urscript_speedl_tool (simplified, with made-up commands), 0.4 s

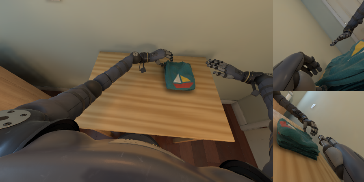R 476 516 394, -49 81 32, -68 -59 44, 28, tips 55 104 74, 27 143 97, 4 150 106, -18 145 98, -40 123 85. L 204 494 493, 73 68 10, -67 73 -11, 35, tips 15 -22 124, 21 -72 125, 4 -71 125, -12 -71 122, -28 -74 109. Camera 1341, 0 87 49, 100 0 0

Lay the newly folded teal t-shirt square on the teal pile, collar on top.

right: speedl(in_tool([0.000, 0.000, 0.000, 0.00, 0.00, 0.00]), a=5)
right: rq_move(181)
right: set_thumb([0.000, 0.000, 0.000])
right: set_index([0.000, 0.000, 0.000])
right: set_middle([0.000, 0.000, 0.000])
right: set_ring([0.000, 0.000, 0.000])
right: set_little([0.000, 0.000, 0.000])
left: speedl(in_tool([-0.003, 0.013, -0.014, 0.00, 0.00, 0.00]), a=5)
left: rq_move(163)
left: set_thumb([0.000, 0.000, 0.000])
left: set_index([0.000, 0.000, 0.000])
left: set_middle([0.000, 0.000, 0.000])
left: set_ring([0.000, 0.000, 0.000])
left: set_little([0.000, 0.000, 0.000])
